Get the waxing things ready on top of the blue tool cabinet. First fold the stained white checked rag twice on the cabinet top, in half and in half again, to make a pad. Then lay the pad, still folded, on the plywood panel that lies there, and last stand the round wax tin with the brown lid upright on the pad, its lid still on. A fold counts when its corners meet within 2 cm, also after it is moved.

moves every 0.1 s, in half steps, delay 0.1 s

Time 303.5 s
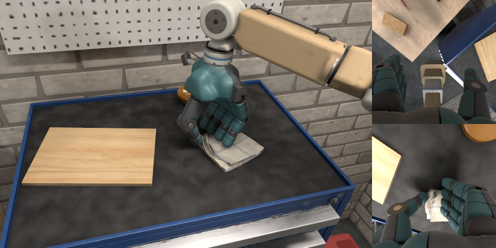C538 R515620390495600492582509557033t500471680i543530683m514530683r486530683l457530683e585562347 L409584307499600500550500586156t500597680i543407683m514407683r486407683l457407683e455536239

R507494498490500520500
R509494498485502529500
R510496501482502532500
R506498500484500525500
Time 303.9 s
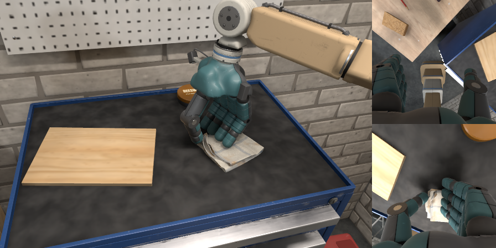C538 R515620390483598486580522555034t500471680i543531683m514531683r486531683l457531683e592558348 L409584307499600500550500586156t500597680i543407683m514407683r486407683l457407683e455536239

R503500497492500512500
R499502496
hold
hold
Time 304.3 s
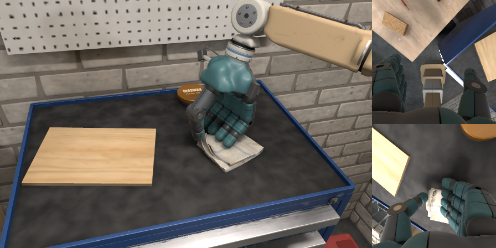C538 R516619391473594480577534554033t500471680i543530683m514530683r486530683l457530683e596555348 L409584307499600500551500586156t500597680i543407683m514407683r486407683l457407683e454536239

hold
Rt500508500
R501502496498500501500
hold
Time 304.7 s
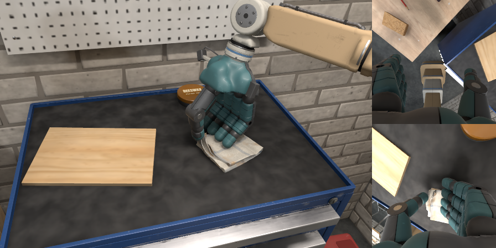C538 R516619391473594480577534553032t500472680i543530683m514530683r486530683l457530683e596555348 L409584307499600500551500586156t500597680i543407683m514407683r486407683l457407683e454536239

hold
hold
hold
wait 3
R500502494504500495500
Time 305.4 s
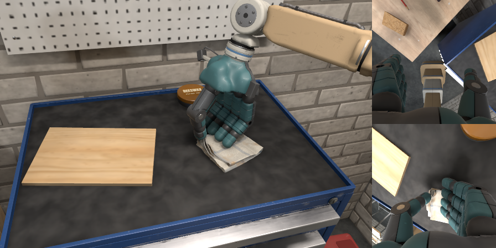C538 R516619391473594479577534553026t500479680i543530683m514530683r486530683l457530683e596555348 L409584307499600500550500586156t500597680i543407683m514407683r486407683l457407683e454536239

R496504491511500484500
R495506490515500477500
R495506490515500477500
R496504493514500479500
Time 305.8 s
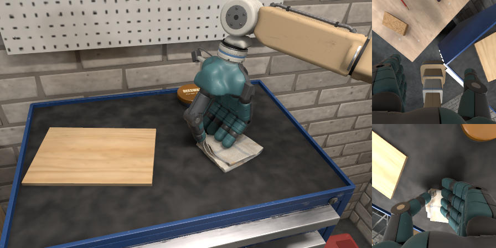C538 R515620390483598486580522555025t500479680i543530683m514530683r486530683l457530683e592558348 L409584307499600500550500586156t500597680i543407683m514407683r486407683l457407683e454536239

R500502494511500482500
R500502494508500486500
R500500494507500490500
R499500496506500493500
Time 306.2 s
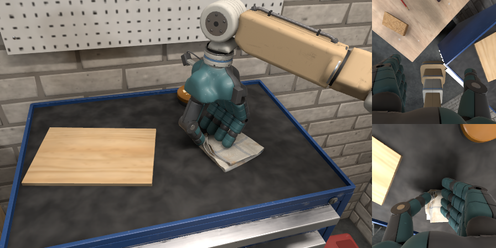C538 R515621390496600495582506557026t500479680i543530683m514530683r486530683l457530683e586563346 L409584307499600500550500586156t500597680i543407683m514407683r486407683l457407683e455536239

R501500496
R501500496501500498500
hold
hold
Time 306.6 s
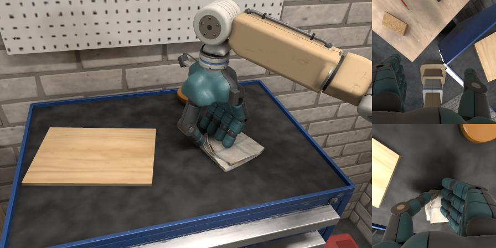C538 R514621390500600498582501557026t500479680i543531683m514531683r486531683l457531683e584565345 L409584307499600500550500586156t500597680i543407683m514407683r486407683l457407683e455536239

R503488497
R503474497
R504464499
R508460502
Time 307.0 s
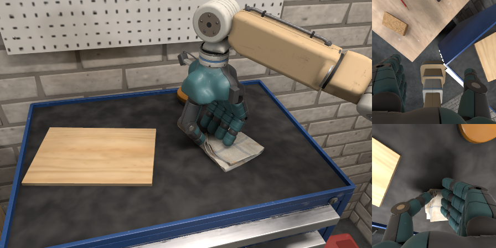C538 R515619390500600498582501557026t500479680i543531683m514531683r486531683l457531683e584564346 L409584307499600500550500586156t500597680i543407683m514407683r486407683l457407683e455536239

R522470511
R533482516
R526494512
hold
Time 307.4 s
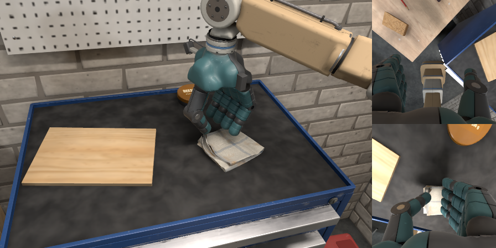C538 R519614393500600498582501557026t500479680i543531683m514531683r486531683l457531683e588558349 L409584307499600500550500586156t500597680i543407683m514407683r486407683l457407683e455536239

hold
R513500506
R527504514
R524502511
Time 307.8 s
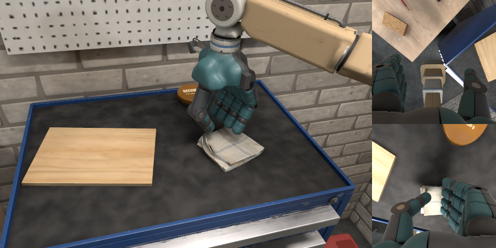C538 R520614394500600498582501557026t500479680i543531683m514531683r486531683l457531683e589557349 L408584307499600500550500586156t500597680i543407683m514407683r486407683l457407683e454536239

L506496493
hold
hold
hold
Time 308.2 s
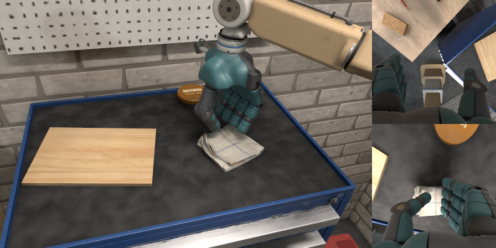C538 R523615396500600498582501557026t500479680i543531683m514531683r486531683l457531683e591556349 L409584307499600500550500586156t500597680i543407683m514407683r486407683l457407683e455536238

hold
R488490484504500499500
R474488474507500498500
R467488470507500496500
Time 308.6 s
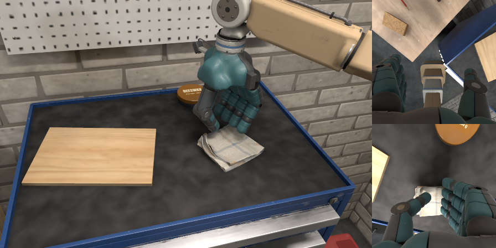C538 R522615395500600499582501557026t500479680i543531683m514531683r486531683l457531683e591557349 L409584307499600500550500586156t500597680i543407683m514407683r486407683l457407683e454536238

R469494470506500495500
R479502479503500497500
R493510490
R501512496
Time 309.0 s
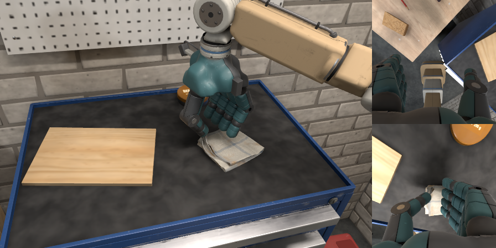C538 R516614390503600503582496557026t500479680i543531683m514531683r486531683l457531683e585562347 L408584307499600500550500586156t500597680i543407683m514407683r486407683l457407683e455536238

R505510497
R503504497500500500500
hold
hold
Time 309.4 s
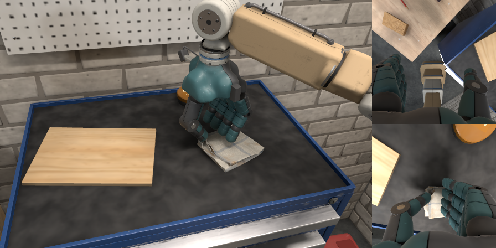C538 R516617390503600503582496557026t500479680i543531683m514531683r486531683l457531683e584564346 L409584307499600500550500586156t500597680i543407683m514407683r486407683l457407683e455536239

hold
R501498498
R501506498
R501512496501502498500
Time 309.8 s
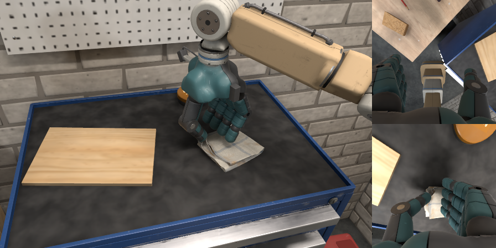C538 R515617390503600503582496557026t500479680i543531683m514531683r486531683l457531683e584564346 L409584307499600500550500586156t500597680i543407683m514407683r486407683l457407683e455536238

R502514494
R499512496500500500500
R501508496
R501502496
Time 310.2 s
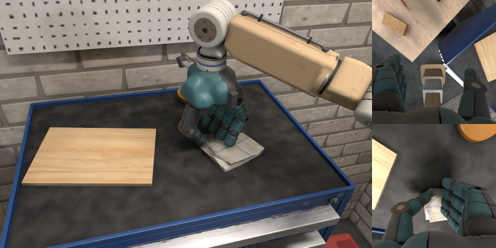C538 R515621390504600503582495556026t500479680i543531683m514531683r486531683l457531683e583566344 L409584307499600500550500586156t500597680i543407683m514407683r486407683l457407683e455536239

hold
hold
hold
hold
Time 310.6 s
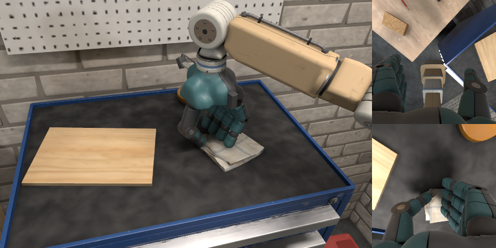C538 R515621389504600503582495557025t500480679i543531683m514531683r486531683l457531683e583566344 L409584307499600500550500586156t500597680i543407683m514407683r486407683l457407683e455536239

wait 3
R503490497
R503476497500500500500
R504466499499500504500
R509462505496500505500
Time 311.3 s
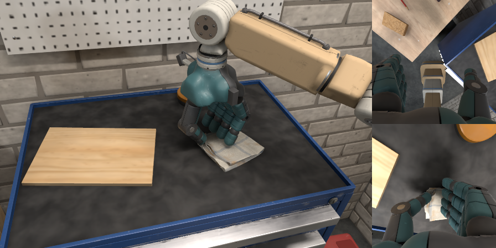C538 R515618390503600502582496557026t500479680i543531683m514531683r486531683l457531683e583565345 L409584307499600500551500586156t500597680i543407683m514407683r486407683l457407683e455536239

R521472512496500507500
R531486522495500509500
R525496516
hold
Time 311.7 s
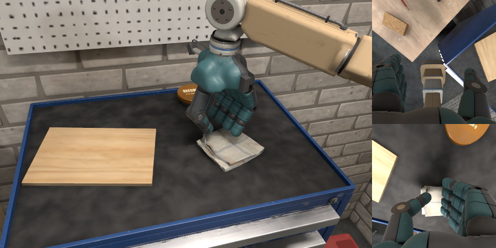C538 R520615394498600499582502557026t500479680i543531683m514531683r486531683l457531683e589558348 L409584307499600500550500586156t500597680i543407683m514407683r486407683l457407683e455536239

R499496496500500500500
hold
hold
hold
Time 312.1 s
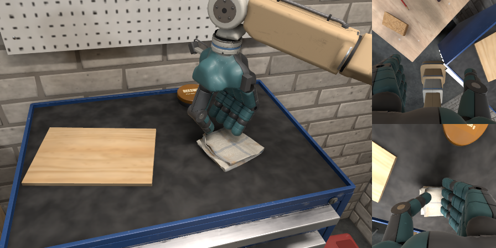C538 R520615394498600498582503557026t500479680i543531683m514531683r486531683l457531683e590558349 L408584307499600500550500586156t500597680i543407683m514407683r486407683l457407683e454536238

R517504507499500504500
R529510515496500507500 L504496493
R522506511
hold
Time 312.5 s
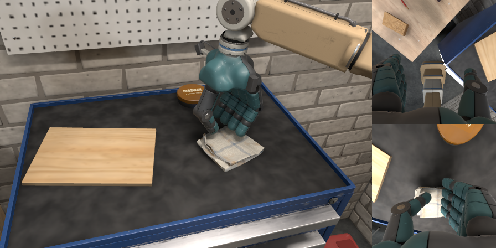C538 R523617396495600496582506557026t500479680i543531683m514531683r486531683l457531683e593556349 L409584307499600500550500586156t500597680i543407683m514407683r486407683l457407683e455536239

hold
hold
hold
hold
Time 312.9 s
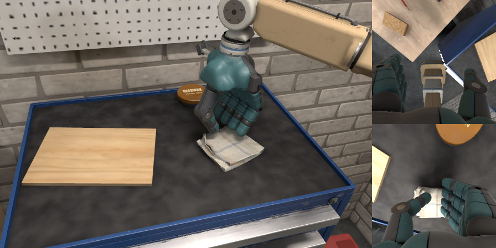C538 R523617396495600496582506557026t500479680i543531683m514531683r486531683l457531683e594556349 L408584307499600500550500586156t500597680i543407683m514407683r486407683l457407683e454536238

R504500499
R504508499502500499500
R503514497
R501516496
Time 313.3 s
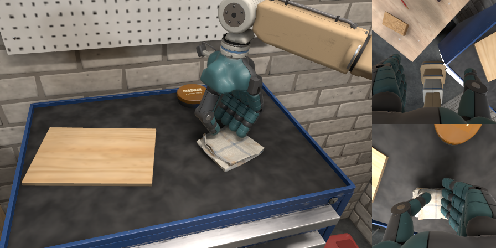C538 R523618396496600497582505557026t500479680i543531683m514531683r486531683l457531683e593556348 L409584307499600500550500586156t500597680i543407683m514407683r486407683l457407683e454536238

R501512498
R501504496
hold
hold
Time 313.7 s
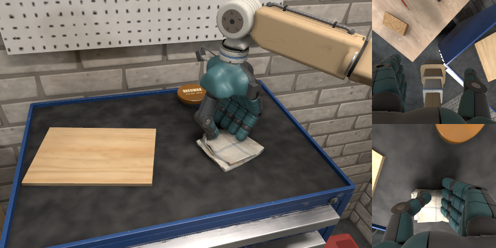C538 R523621396496600498582505557026t500479680i543531683m514531683r486531683l457531683e593558348 L409584307499600500550500586156t500597680i543407683m514407683r486407683l457407683e454536238

hold
hold
Rt500478501
hold
Rt500478500
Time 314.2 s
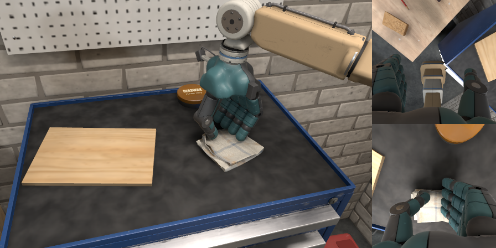C538 R523621396496600498582505557033t500472681i543531683m514531683r486531683l457531683e593558347 L409584307499600500550500586156t500597680i543407683m514407683r486407683l457407683e454536239

Rt500483499
hold
hold
Rt500496500
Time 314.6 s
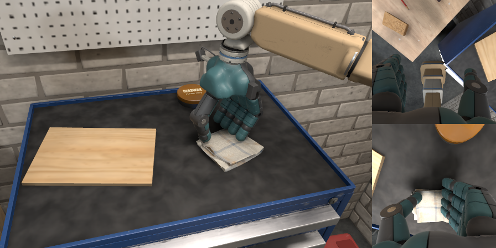C538 R523621396496600498582505557052t500453680i543531683m514531683r486531683l457531683e593558347 L409584307499600500550500586156t500597680i543407683m514407683r486407683l457407683e454536239

hold
hold
R501502496501500498500
R501502496504500495500
R501502496504500493500
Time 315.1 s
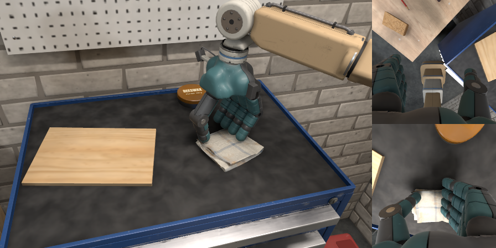C538 R523621396497600498582504557054t500451680i543531683m514531683r486531683l457531683e592559347 L409584307499600500550500586156t500597680i543407683m514407683r486407683l457407683e454536239

R501502496504500495500
hold
R503500497
hold
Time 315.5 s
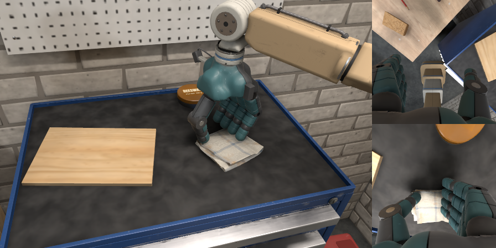C538 R523621396500600500582500557054t500451680i543531683m514531683r486531683l457531683e590560347 L409584307499600500550500586156t500597680i543407683m514407683r486407683l457407683e454536239

hold
R506490495
R508478494
R509468490
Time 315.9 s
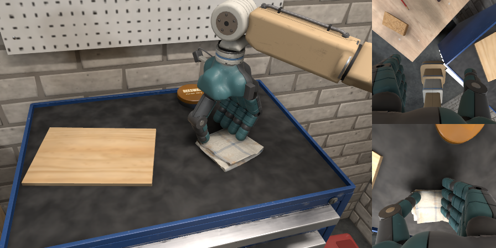C538 R523620396500600500582500557054t500451680i543531683m514531683r486531683l457531683e591560347 L409584307499600500551500586156t500597680i543407683m514407683r486407683l457407683e454536239

R513466483500502500500
R522476473
R527486464499500502500
R520494475
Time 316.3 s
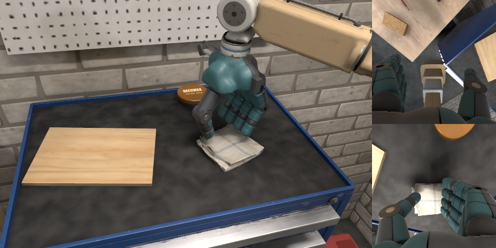C538 R526615393500600500583500556054t500451680i543531683m514531683r486531683l457531683e597555348 L408584307499600500550500586156t500597680i543407683m514407683r486407683l457407683e454536238

R507496490
hold
R501496496500500500500 L502498494
R508498488
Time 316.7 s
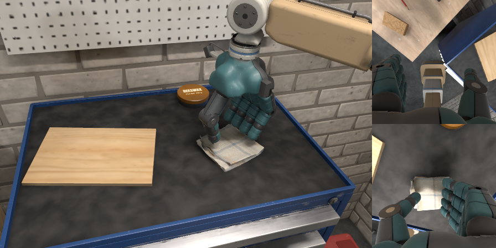C538 R528615390499600500583501556054t500451680i543531683m514531683r486531683l457531683e601553348 L409584307499600500550500586156t500597680i543407683m514407683r486407683l457407683e454536238

R517502476498500499500
R515502477
R508498488499500502500
hold
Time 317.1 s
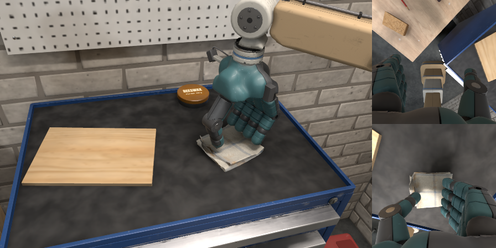C538 R531616387500600499583501556054t500451680i543531683m514531683r486531683l457531683e604552347 L409584307499600500550500586156t500597680i543407683m514407683r486407683l457407683e454537238

R501496498
hold
hold
R503498497
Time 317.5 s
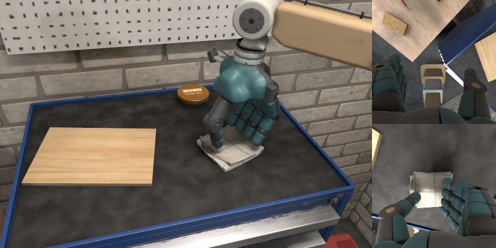C538 R530616387499600499583502556054t500451680i543531683m514531683r486531683l457531683e604552347 L408584307499600500551500586156t500597680i543407683m514407683r486407683l457407683e454536238

R506508500
R506516502500498500500
R504516499
R502510499
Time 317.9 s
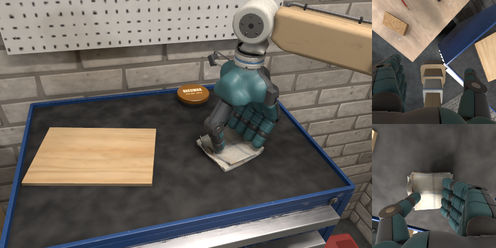C538 R531619387499600499582502557054t500451680i543531683m514531683r486531683l457531683e604553346 L409584307499600500550500586156t500597680i543407683m514407683r486407683l457407683e454536238

R503500497
R501496496
hold
hold
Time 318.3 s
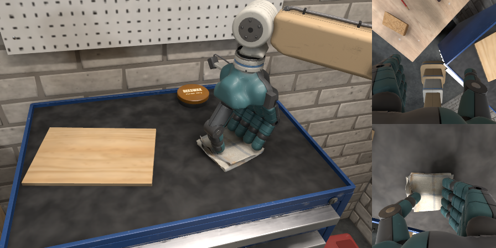C538 R531620387499600499582502557054t500451680i543531683m514531683r486531683l457531683e604555346 L409584307499600500550500586156t500597680i543407683m514407683r486407683l457407683e454536238

hold
R503498497
R503500497
R501500496502496501500
R497500495502482499500
R494498492501468498500
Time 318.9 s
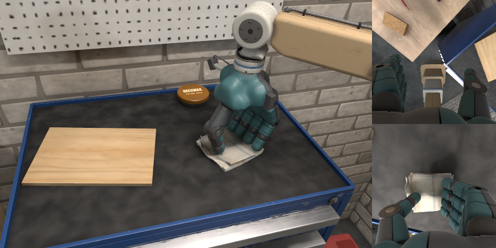C538 R531621387499600499581501558054t500451680i543531683m514531683r486531683l457531683e604555345 L409584307499600500550500586156t500597680i543407683m514407683r486407683l457407683e454536238

R492498491500462500500
R494498492500462500500
R494496492500462500500
R494498492500464500500
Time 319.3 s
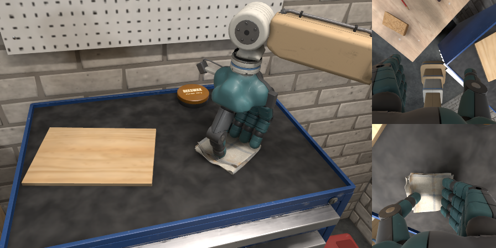C538 R530621386500600499563501577054t500451680i543531683m514531683r486531683l457531683e602557345 L408584307499600500550500586156t500597680i543407683m514407683r486407683l457407683e454536238

R492498491500464500500
R492496491500462500500
R492496491502462501500
R494498492502464501500
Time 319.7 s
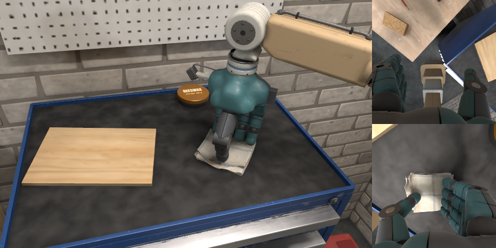C538 R528621385500600499539501592054t500451680i543531683m514531683r486531683l457531683e600558345 L409584307499600500550500586156t500597680i543407683m514407683r486407683l457407683e454536238

R494498492500464500500
R496496493501464498500
R493498494501464498500
R492498493500462500500
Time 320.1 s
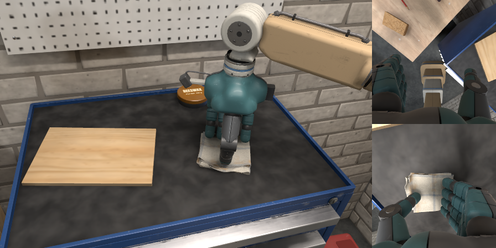C538 R526621384500600499512501599054t500451680i543531683m514531683r486531683l457531683e599560344 L409584307499600500550500586156t500597680i543407683m514407683r486407683l457407683e454536238

R494496492500464500500
R496496493500464500500
R496498493502464501500
R494498492502464501500
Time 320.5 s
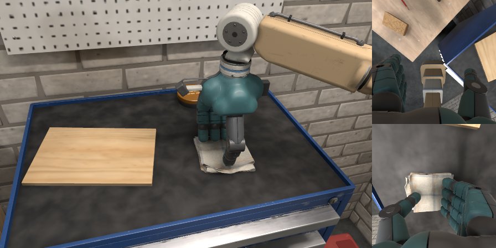C538 R524621384500600499483501599054t500451680i543531683m514531683r486531683l457531683e597561344 L409584307499600500550500586156t500597680i543407683m514407683r486407683l457407683e454536238

R494496492500464500500
R494498492500464500500
R493498494500464500500
R493496494500464500500
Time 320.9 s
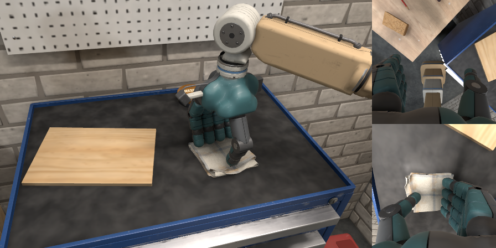C538 R523621382500600499456500590054t500451680i543531683m514531683r486531683l457531683e596563344 L409584307499600500550500586156t500597680i543407683m514407683r486407683l457407683e454536238

R494498492502464499500
R494498492502464499500
R494496492500464500500
R494498492500464500500
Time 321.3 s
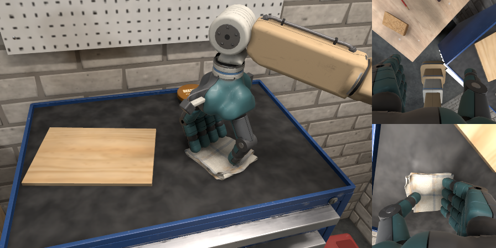C538 R521621382501600500433500574054t500451680i543531683m514531683r486531683l457531683e594564343 L409584307499600500550500586156t500597680i543407683m514407683r486407683l457407683e454536238

R494498492500464500500
R494496492500464500500
R493498494502464501500
R493498494502464501500
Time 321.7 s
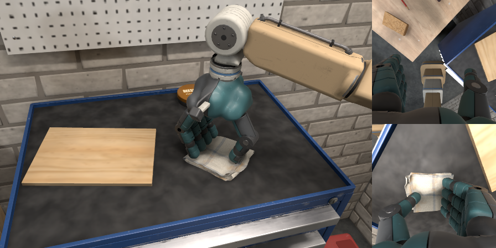C538 R519621380500600500415501552054t500451680i543531683m514531683r486531683l457531683e592565343 L409584307499600500550500586156t500597680i543407683m514407683r486407683l457407683e454536238

R492496491500462500500
R492496491500464500500
R493498494500464500500
R493498494502464501500
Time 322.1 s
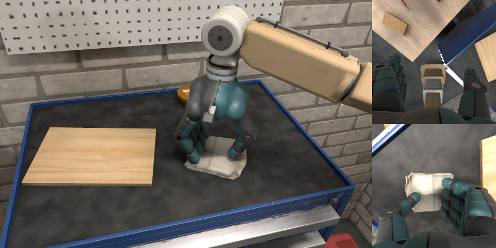C538 R517621379500600500403500526054t500451680i543531683m514531683r486531683l457531683e591567342 L409584307499600500550500586156t500597680i543407683m514407683r486407683l457407683e454536238

R494496492502464501500
R496498493500468500500
R497498495500482500500
hold
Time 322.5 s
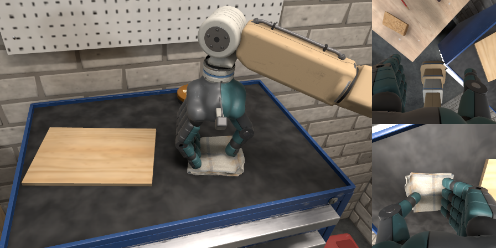C538 R516621379500600500400500499054t500451680i543531683m514531683r486531683l457531683e589568342 L409584307499600500550500586156t500597680i543407683m514407683r486407683l457407683e454536238

hold
R501488496
R501480496
R497476497
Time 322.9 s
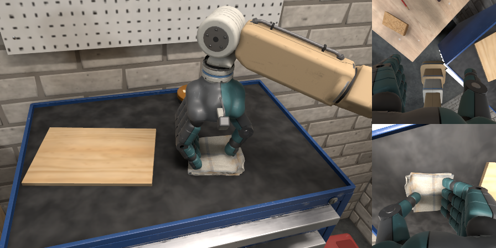C538 R516620378500600500400500496054t500451680i543531683m514531683r486531683l457531683e589568342 L409584307499600500550500586156t500597680i543407683m514407683r486407683l457407683e455536238

R493478496
R493484496
hold
hold
